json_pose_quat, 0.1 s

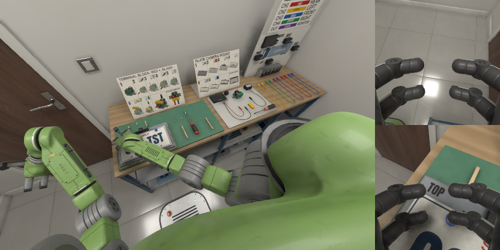R 594 196 84, 67 38 -64, 50 -86 1, 24, tips 18 -20 131, 18 20 130, -18 20 129, -18 -20 130. L 435 499 216, -10 70 -71, 99 15 0, 30, tips 18 23 130, 18 -23 131, -18 -23 130, -18 23 130. Base. Camera 97 -27 760, 52 -22 -82, -39 -92 0
{"right": {"position": [0.594, 0.196, 0.084], "rotation": [0.106, -0.873, -0.239, -0.411], "gripper": 0.024, "thumb": [0.018, -0.020, 0.131], "index": [0.018, 0.020, 0.130], "middle": [-0.018, 0.020, 0.129], "ring": [-0.018, -0.020, 0.130]}, "left": {"position": [0.435, 0.499, 0.216], "rotation": [0.288, -0.603, -0.700, -0.251], "gripper": 0.030, "thumb": [0.018, 0.023, 0.130], "index": [0.018, -0.023, 0.131], "middle": [-0.018, -0.023, 0.130], "ring": [-0.018, 0.023, 0.130]}, "base": [0.000, 0.000, 0.000]}

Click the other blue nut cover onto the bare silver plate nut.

{"right": {"position": [0.593, 0.195, 0.087], "rotation": [0.108, -0.875, -0.238, -0.408], "thumb": [0.018, -0.019, 0.130], "middle": [-0.018, 0.021, 0.132]}, "left": {"position": [0.435, 0.500, 0.216], "index": [0.018, -0.023, 0.130]}}
